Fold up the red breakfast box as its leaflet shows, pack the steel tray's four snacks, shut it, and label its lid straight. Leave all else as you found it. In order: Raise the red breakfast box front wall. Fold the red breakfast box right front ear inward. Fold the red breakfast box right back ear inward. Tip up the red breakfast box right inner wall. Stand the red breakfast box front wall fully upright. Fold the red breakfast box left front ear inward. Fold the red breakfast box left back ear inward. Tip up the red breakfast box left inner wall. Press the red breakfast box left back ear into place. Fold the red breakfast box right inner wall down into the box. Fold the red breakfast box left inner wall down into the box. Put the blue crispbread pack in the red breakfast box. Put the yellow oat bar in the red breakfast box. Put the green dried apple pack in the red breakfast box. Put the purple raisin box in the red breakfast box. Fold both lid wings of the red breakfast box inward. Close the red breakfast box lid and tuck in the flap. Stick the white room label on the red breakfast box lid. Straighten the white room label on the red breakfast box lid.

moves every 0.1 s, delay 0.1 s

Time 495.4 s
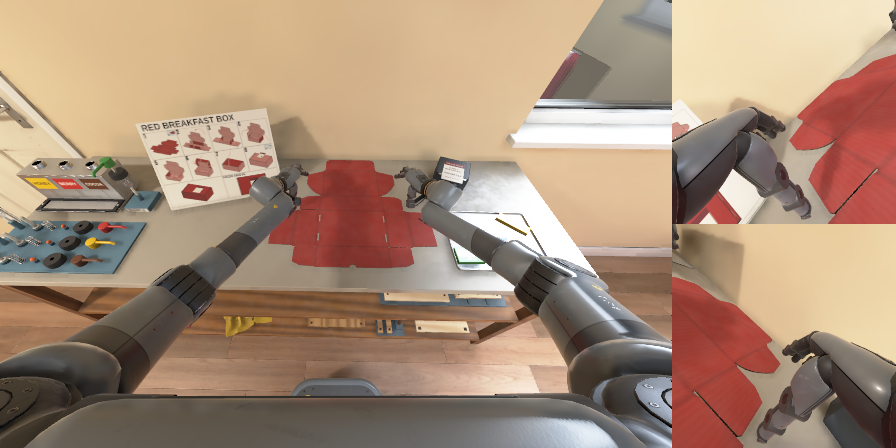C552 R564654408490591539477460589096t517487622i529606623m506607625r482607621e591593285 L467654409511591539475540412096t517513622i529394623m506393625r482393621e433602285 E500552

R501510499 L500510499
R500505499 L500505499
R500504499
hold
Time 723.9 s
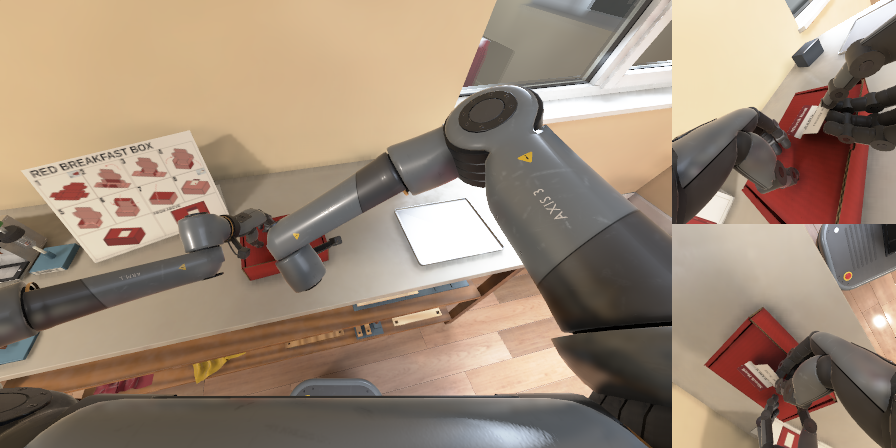C552 R470635336457523587506597477000t518543621i524557625m506556624r487553621e547540311 L449643346506599512459513410031t518477624i526430625m506430624r485430621e379570255 E500552

Rt501509497i499490496m500497499r500498500
R500499500
Lt501500500
Lt500499500
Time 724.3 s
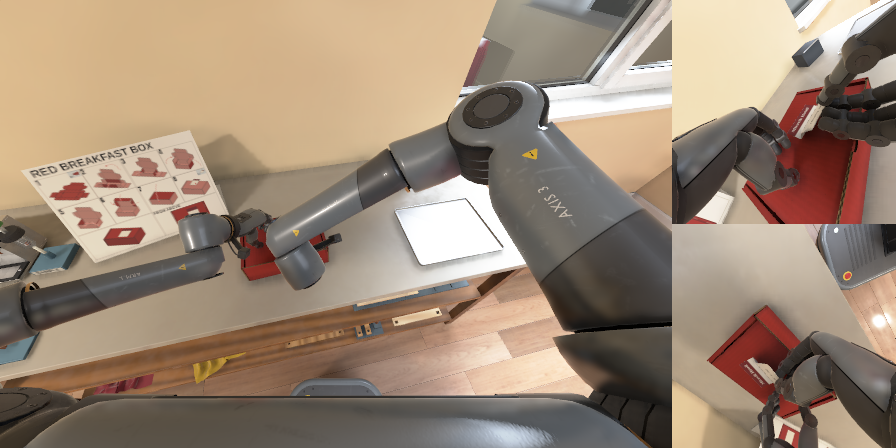C552 R470634336457523587506597477000t518543622i524557625m506555623r487551621e548539311 L449643346506599512459513410032t518478624i526430625m506430624r485430621e379570255 E500552

R499500501t502517492i499485494m500496498 L500504500498500501500
R498501503499500500500t502521490i499483493m500495498 L500505502494499502500
R498501503t501511496i499491497m500497499 L499504504492499504500
R498500503498500500500t500499500i500501500m500501500 L499504504491500504500t500499500
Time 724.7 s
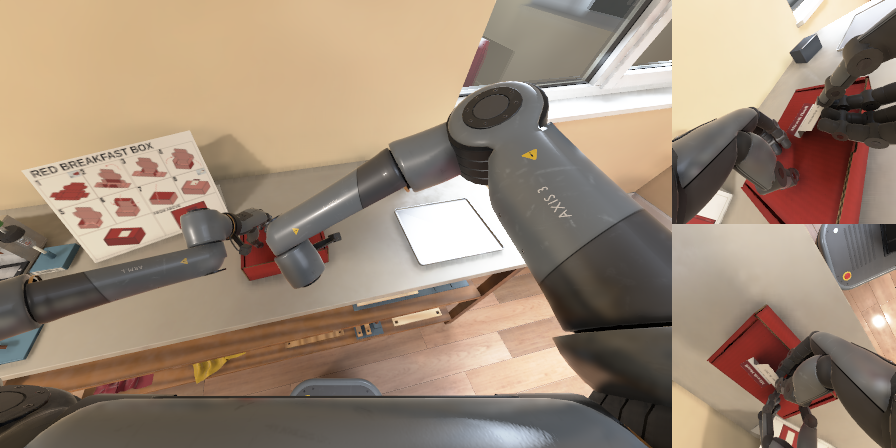C552 R470634337457524587506597476000t518544621i524556625m506555623r487551621e548539311 L449644346503600506459507409031t517478624i526430625m506430624r485430621e379569257 E500552

R498499503497500500500t500498500r500501500 L499503503493500503500
R499499503497500500500t500497500i500502500m500502500r500502500 Lt499498500
R499500503495500499500t500499500i500501500m500499500r500501500 L499503500499500501500
R499501504491500498500t500499500i500501500m500501500r500501500
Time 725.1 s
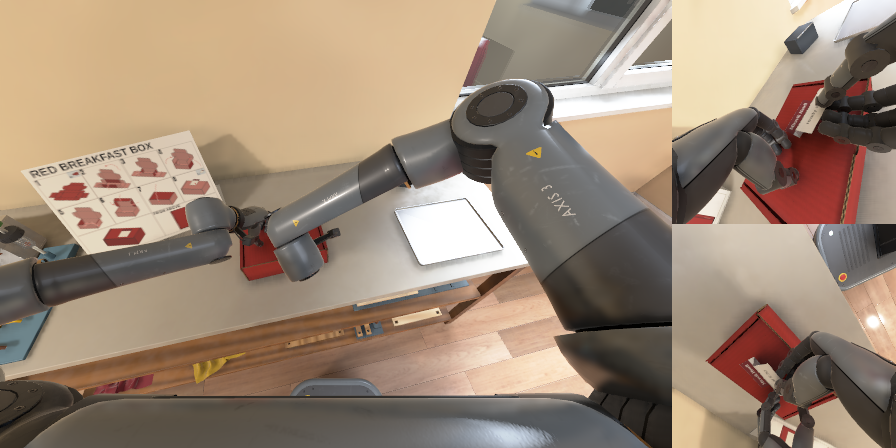C552 R469634338457528586506596472000t518542621i524557625m506556624r487552621e549539311 L449644347500600499459499409030t517477624i526431624m506430624r485430621e380567262 E500552

R499501506487500498500t500496500i500505500m500504500r500504500 Lm500500501
R499501507484500498500i501506500m500505500
R500501508483500498500i501506500m500503500
R499501508483500498500 Li500498500
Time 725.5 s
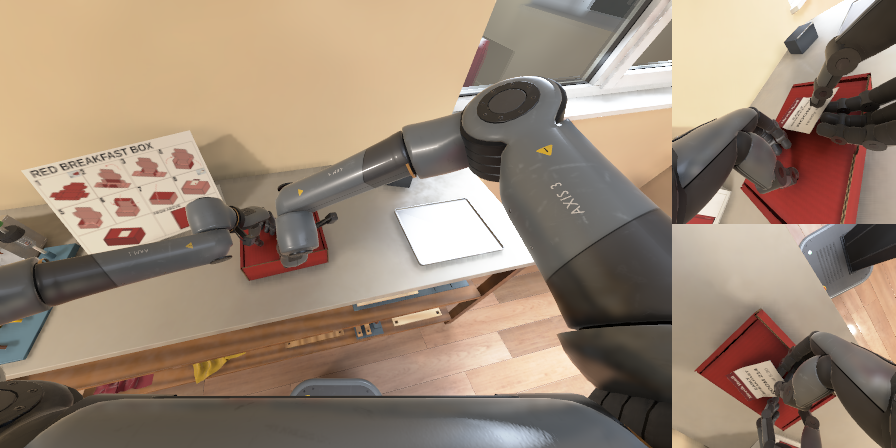C552 R469635340458546579510588454006t518538621i525562624m506560624r487556621e551538311 L449644347500600499459499409029t517476624i526431624m506430624r485430621e381567262 E500552

R499501507486500499500t499497502i500499500m500501501r500501500e509511501
R499502504491500500500t500506499i499493499m500499500 Li500498501
R499502501496500500500t501513496i499489497m500496499
R499501499t503522490i499486495m500493497
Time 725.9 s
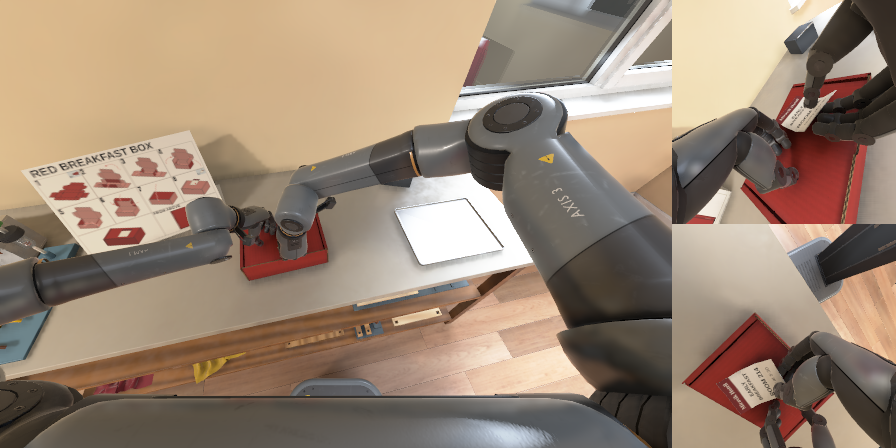C552 R469635341459559569511579439005t517539622i525560624m506560624r487557621e555542311 L449644347500600499459499409029t517476624i526430625m506431624r485430621e380567262 E500552

R500501499t502513494i499492497m500496498 Lm500499500
R500502499t502515493i499491496m500496498 Li500498500
Rt502514494 Lm500499500
R500501500t502515493i499489496m500494498r500498500
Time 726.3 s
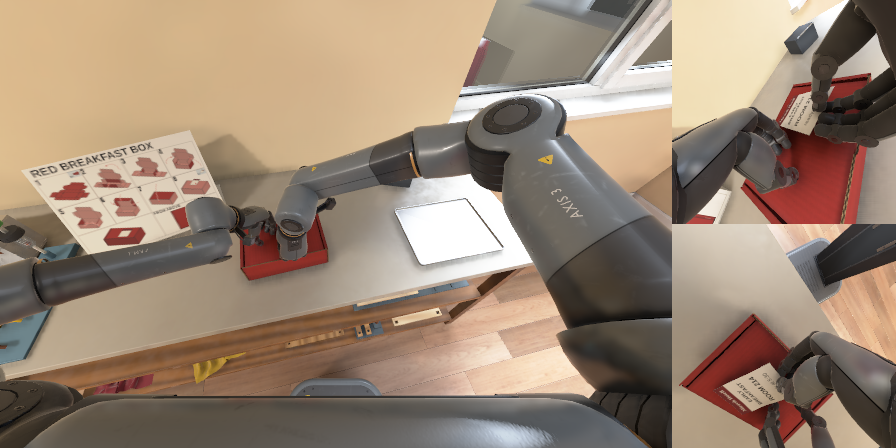C552 R469636341459559569511579439000t517546620i524556623m506558623r487557621e555543311 L449644347500600499459499409030t517476624i526430625m506430625r485430621e380567262 E500552

hold
Rt502511495m500496499
Rt502507498i499492498r500499500
Rm500497499r500499500
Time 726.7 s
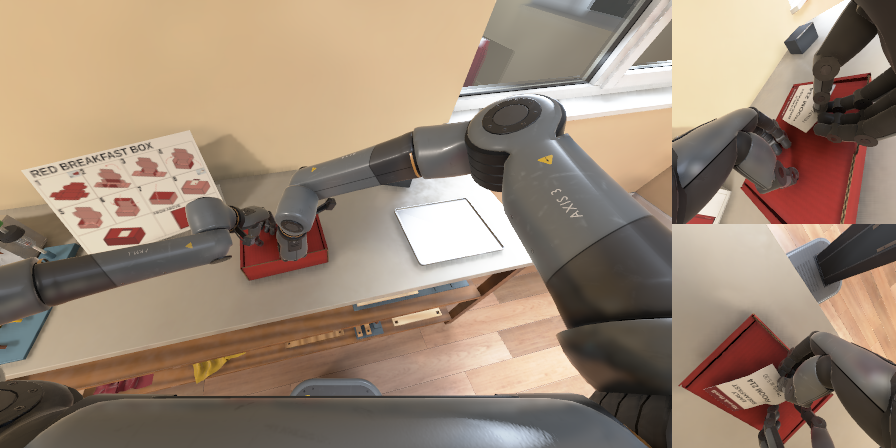C552 R469636341459559569511579439000t517546620i524556623m506556623r487555621e555543311 L449644347500600499459499409030t517476624i526430625m506430624r485430621e380567262 E500552

Rt502508497
Rt503510496i499491496m500496499r500498500
Rt503511496
Rt502509497i499492497 L497498500
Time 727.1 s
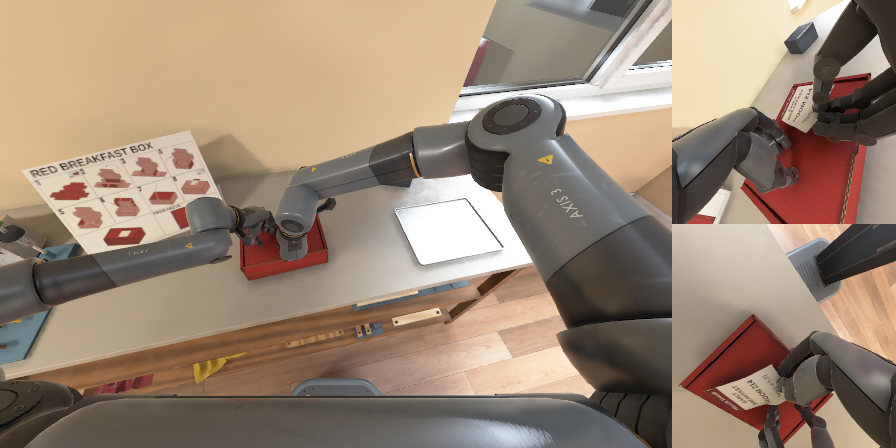C552 R469636341459559569511579439000t517546620i524555624m506556623r487554621e555543311 L449644347500600499459499409030t517476624i526430625m506430624r485430621e380567262 E500552

Rt502507497i499493497m500497499 L495488500
R500499500501498500500t502506498 L496478503500502500500
R501496498505496502500t502505498i499493498 L497475505501505501500i500501500
R501495497508495504500 L502479508502509501500
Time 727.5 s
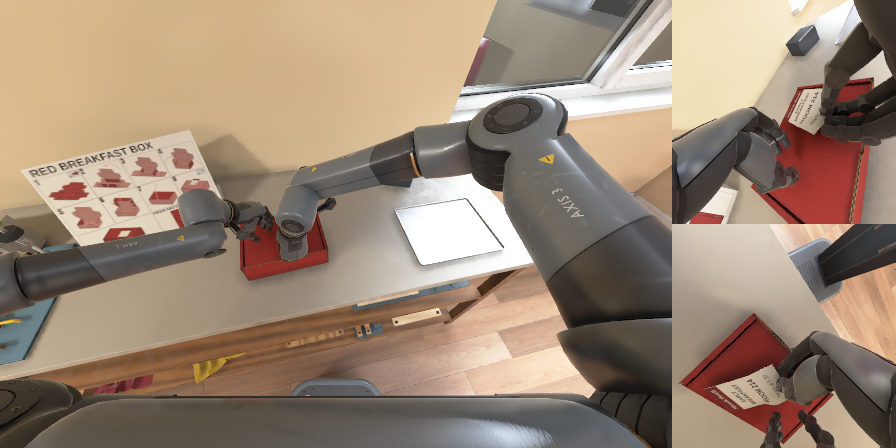C552 R469636341458558569512579440000t517545621i524556624m506556624r487553621e556542311 L447638347499600499457499410031t517476624i526429625m506429625r485430621e380563261 E500552

R501495498509495504500i500494498m500498499 L507488513503513502500
R501497498509494504500r500499500 L511495516504517502500i500501500
R501499499509494504500 L513498517505518502500e508496518
R501500499509495504500 L511498518505518502500e508494518
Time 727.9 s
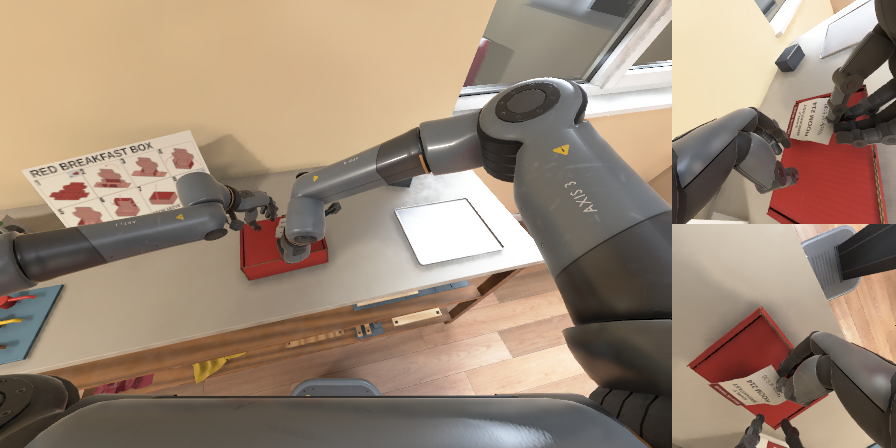C552 R469633340448546572511587453000t517545621i524555624m506556624r487552621e557538311 L450634353497600504439502421030t517476624i526430625m506429625r485430621e381559266 E500552

R501501498509495504500 L512497517504518502500e509497518
R501502497509494504500 L512497516504517502500e510499518
R501502498509494503500 L512498516505517502500e510497517
R501502498509495503500 L510498516505517502500e511496518
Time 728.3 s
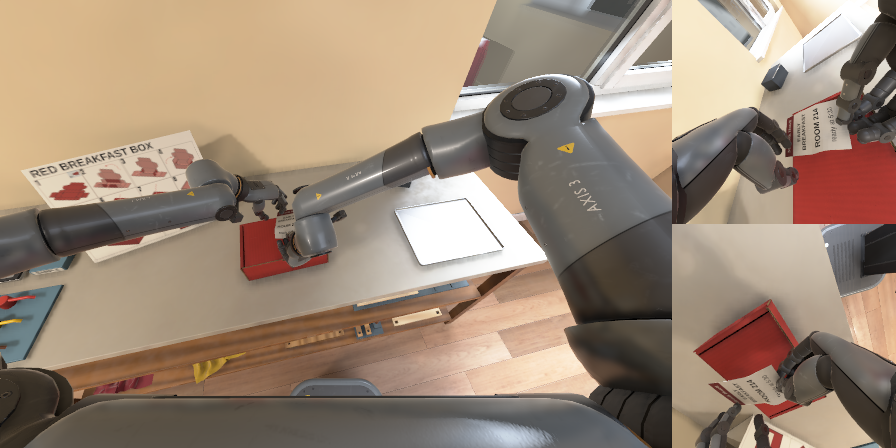C552 R469634339440532573509594466000t517545621i524555624m506556624r487552621e558538311 L455633361496599512421504439030t517476624i526430625m506429625r485430621e384558274 E500552

R501501499509495504500 L510498515504516502500e511499516
R501501499507496503500t503507498i499493497m500497499 L508498510503511501500
L504499505501505500500
hold
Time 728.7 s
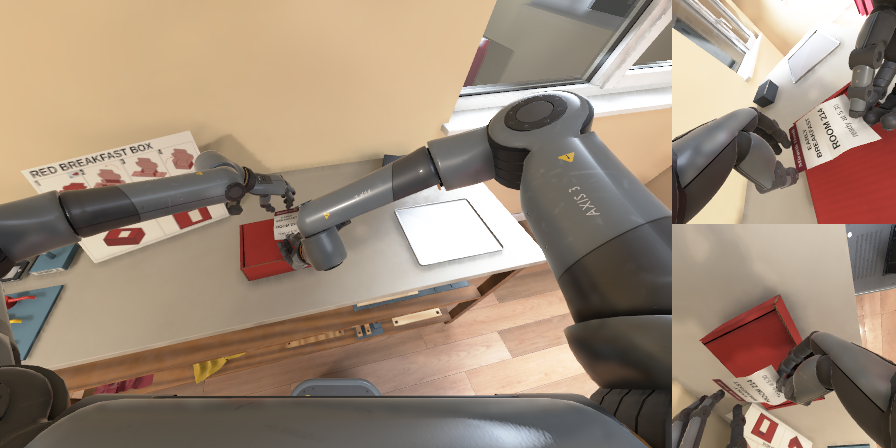C552 R469634339434522572506597477000t517545621i524555624m506556624r487552621e561542311 L459632366497598518410505456030t517476624i526430625m506429625r485430621e388557280 E500552

hold
L499500499
hold
hold
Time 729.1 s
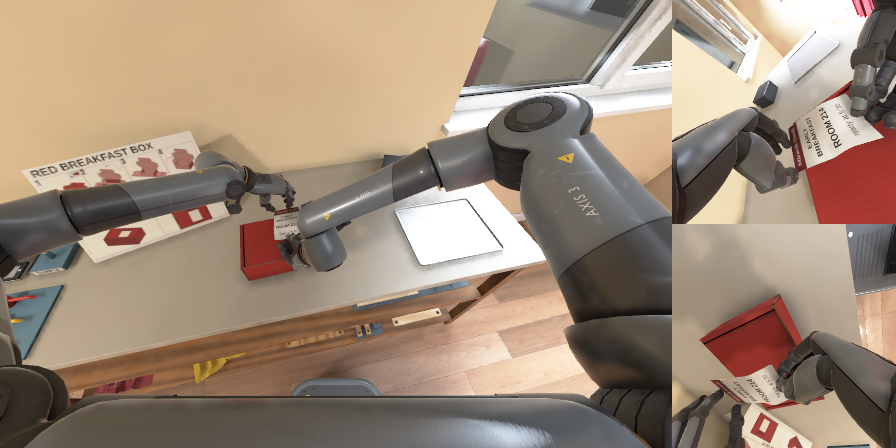C552 R469634339434522572506597477000t517545621i524556624m506556624r487552621e562542311 L459632366498598517410506456030t517476624i526430625m506429625r485430621e389558280 E500552

R500499499 L500499499
R500499499
L500500499
hold
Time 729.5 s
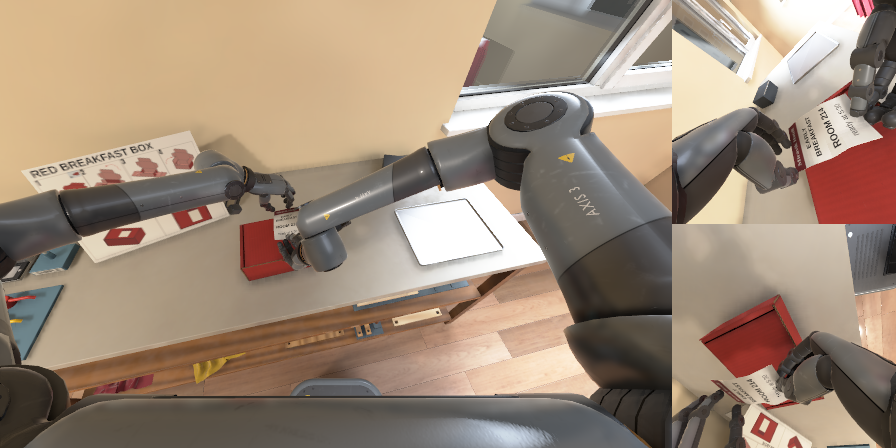C552 R469634339434522572506597477000t517545621i524556624m506556624r487552621e562542311 L459632366498598518410506456030t517476624i526430625m506429625r485430621e389557280 E500552

hold
R501501500496498499500
R501503500492497498500
R501503501490497498500e487477498
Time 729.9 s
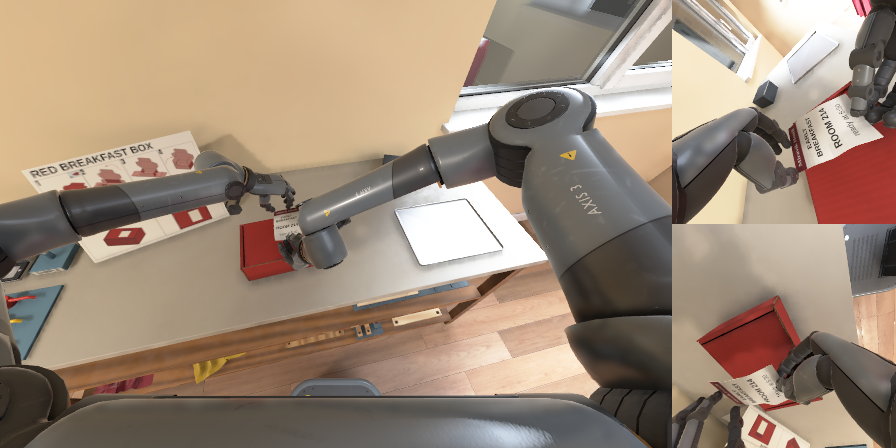C552 R469634339433525570508596473000t517545621i524556624m506556624r487552621e561541311 L459632366497598517410505456030t517476624i526430625m506429625r485430621e389558280 E500552

R501503500489497498500
R501503500489497498500
R500502501490497498500
R500502503491497498500
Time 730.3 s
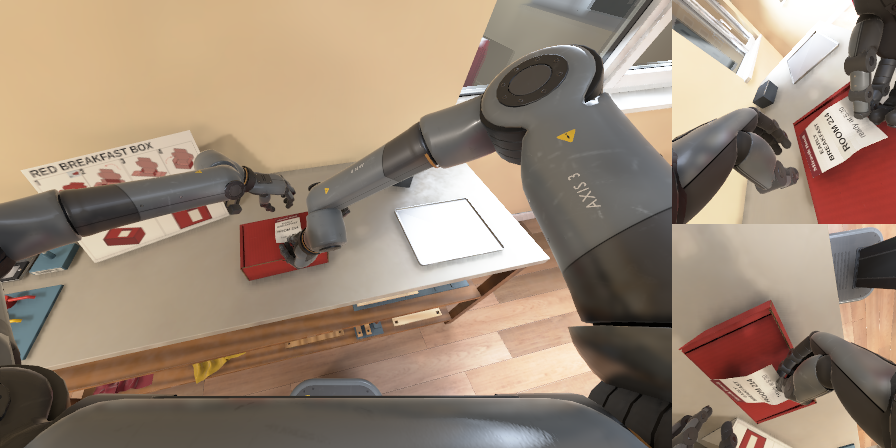C552 R470636338431538562513590459000t517545621i524556624m506556624r487552621e555531310 L459632366498598517410506456030t517476624i526430625m506429625r485430621e389557280 E500552

R501503502491497498500
R502502500493497499500
hold
hold
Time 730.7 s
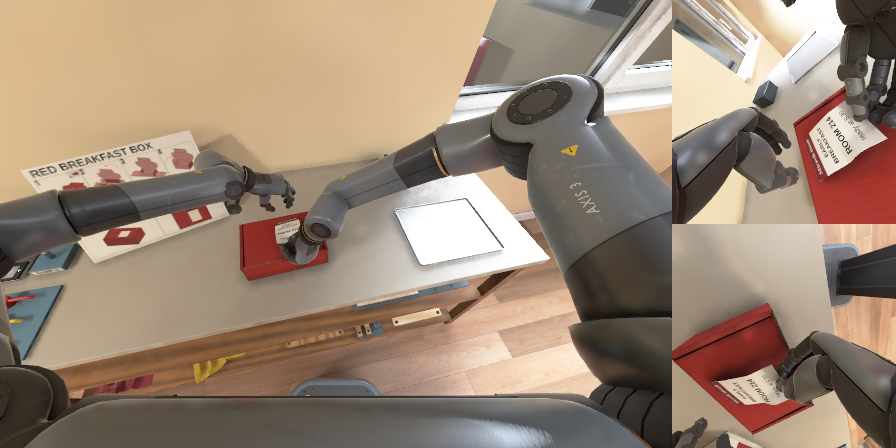C552 R470637339430546555516585450000t517545621i524556624m506556624r487552621e561537310 L459632366497598517410505456030t517476624i526430625m506429625r485430621e388557280 E500552

R499500499
hold
R501504500498500501500
R501507500496500502500 L502500499
